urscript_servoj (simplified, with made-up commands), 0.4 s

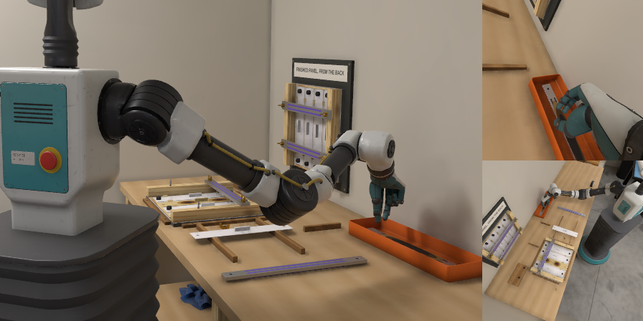R joints 37 43 69 38 -72 -3, 549 -572 82, 0 1 -100, 98 -20 0, 18, tips 15 30 125, 24 63 125, 6 63 125, -10 40 66, -22 39 59. Torso joints 356. Base. Camera -1048 -697 509, 94 29 -18, 30 -95 1
servoj([0.6399, 0.7571, 1.2128, 0.6706, -1.2621, -0.0515])
rq_move(208)
set_thumb([0.015, 0.030, 0.125])
set_index([0.024, 0.063, 0.125])
set_middle([0.006, 0.063, 0.125])
set_ring([-0.010, 0.040, 0.066])
set_little([-0.022, 0.039, 0.059])
set_torso([0.356])
set_base([0.000, 0.000, 0.0000])

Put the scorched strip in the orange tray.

servoj([0.6410, 0.7542, 1.2149, 0.6661, -1.2643, -0.0498])
rq_move(207)
set_thumb([0.015, 0.030, 0.124])
set_little([-0.021, 0.039, 0.059])
set_base([0.010, 0.021, 0.1501])
